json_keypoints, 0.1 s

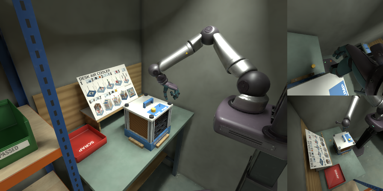R 473 -65 258, -3 -4 -100, -64 -77 5, 39, tips 15 20 124, 24 74 125, 6 74 126, -10 40 66, -21 39 60. Base. Camera 47 757 735, 56 -70 -46, -78 -63 1
{"arm": {"points": [477.4, -59.9, 377.7, 492.3, -41.9, 256.3, 454.4, -87.4, 259.4], "thumb": [14.5, 19.5, 124.3], "index": [23.9, 73.9, 125.2], "middle": [6.0, 73.8, 125.7], "ring": [-9.6, 40.4, 66.0], "little": [-21.0, 39.3, 59.8]}, "base": [0.0, 0.0, 0.000]}

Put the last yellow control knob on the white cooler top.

{"arm": {"points": [481.9, -94.2, 320.1, 504.7, -84.4, 199.0, 450.2, -108.4, 201.5], "thumb": [14.6, 19.3, 124.4], "little": [-21.6, 39.4, 59.4]}}
